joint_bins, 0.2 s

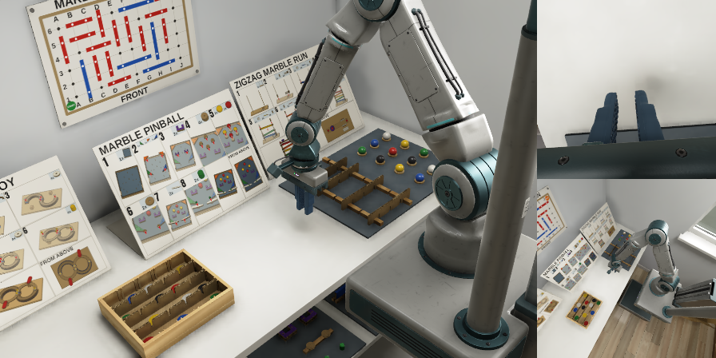R joints 12 36 20 125 -30 22 -58, 461 37 856, 0 1 -100, 100 0 0, 17. Torso joints 553. Base. Camera -375 842 1741, 63 -53 -57, -67 -74 -6

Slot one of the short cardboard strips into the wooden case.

155 128 131 129 125 129 106 40 128 128 128 128
